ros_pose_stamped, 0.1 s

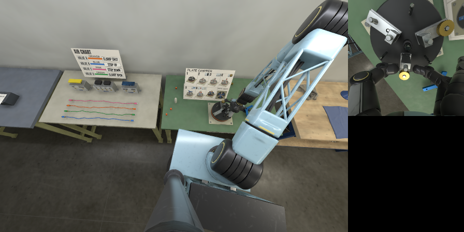R 534 -157 99, 0 0 -100, 95 -30 0, 32, tips 0 -29 158, 30 125 156, 0 26 160, -30 125 157. Camera -2 219 1071, 37 9 -92, 23 -97 0
pose: {position: {x: 0.5336, y: -0.1574, z: 0.0990}, orientation: {x: 0.806, y: 0.592, z: 0.002, w: 0.000}}
gripper: {position: 0.0318}
thumb: {thumb_x: 0.0000, thumb_y: -0.0290, thumb_z: 0.1579}
index: {index_x: 0.0303, index_y: 0.1251, index_z: 0.1564}
middle: {middle_x: 0.0000, middle_y: 0.0262, middle_z: 0.1599}
ring: {ring_x: -0.0303, ring_y: 0.1246, ring_z: 0.1570}

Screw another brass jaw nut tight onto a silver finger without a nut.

pose: {position: {x: 0.5262, y: -0.1737, z: 0.0998}, orientation: {x: 0.763, y: 0.646, z: 0.002, w: 0.000}}
gripper: {position: 0.0312}
thumb: {thumb_x: 0.0000, thumb_y: -0.0281, thumb_z: 0.1575}
middle: {middle_x: 0.0000, middle_y: 0.0263, middle_z: 0.1596}
ring: {ring_x: -0.0303, ring_y: 0.1248, ring_z: 0.1573}
